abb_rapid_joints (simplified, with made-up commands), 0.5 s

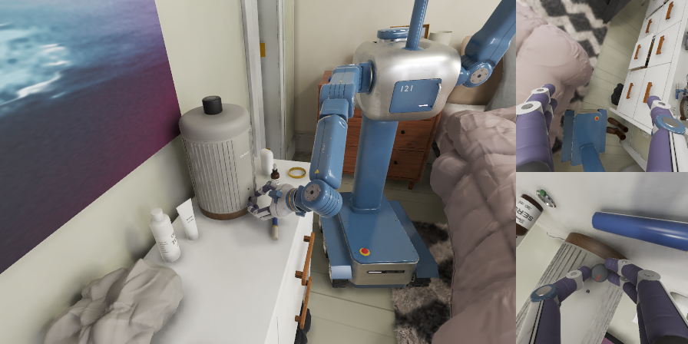R joints 100 18 39 -60 -94 2, 547 -584 870, -55 -70 -46, 81 -31 -50, 21, tips 0 -25 146, 12 12 147, -12 15 147. L joints 171 12 100 12 -50 85, 569 195 1120, 37 -32 -87, 2 -94 35, 126, tips 0 75 145, 12 -74 147, -12 -74 147. Torso joints 630. Camera 1166 -520 1368, -84 -7 -54, -4 100 -7
T_ROB_R: MoveAbsJ [100.5,18.2,38.6,-59.7,-93.8,2.2], v10, fine, tool0;
T_ROB_R: g_MoveTo 21.4;
T_ROB_R: Set_thumb [0.0,-25.1,145.9];
T_ROB_R: Set_index [11.5,12.0,146.8];
T_ROB_R: Set_middle [-11.5,14.9,147.0];
T_ROB_L: MoveAbsJ [171.4,11.5,99.8,12.1,-49.8,84.8], v10, fine, tool0;
T_ROB_L: g_MoveTo 126.1;
T_ROB_L: Set_thumb [0.0,75.1,145.5];
T_ROB_L: Set_index [11.5,-74.0,146.6];
T_ROB_L: Set_middle [-11.5,-74.0,146.6];
Set_torso [629.7];

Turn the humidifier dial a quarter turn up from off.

T_ROB_R: MoveAbsJ [100.4,18.2,38.5,-59.7,-93.8,2.1], v10, fine, tool0;
T_ROB_R: g_MoveTo 1.6;
T_ROB_R: Set_thumb [0.0,-16.5,143.4];
T_ROB_R: Set_index [11.5,3.2,144.6];
T_ROB_R: Set_middle [-11.5,8.9,144.9];
T_ROB_L: MoveAbsJ [171.3,11.5,99.8,12.1,-49.8,84.8], v10, fine, tool0;
